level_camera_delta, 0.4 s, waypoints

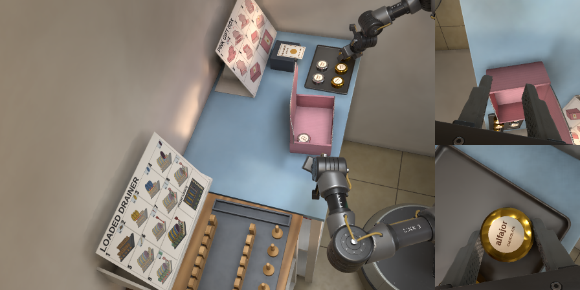R 391 1520 1455, -22 87 45, 90 0 44, 55. L 173 1364 778, 1 86 50, -86 -24 44, 36. Base. Camera 2382, -11 83 55, 99 13 0

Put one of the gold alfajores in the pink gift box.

R499479500500500500495 L500500500500500500500 B500500500
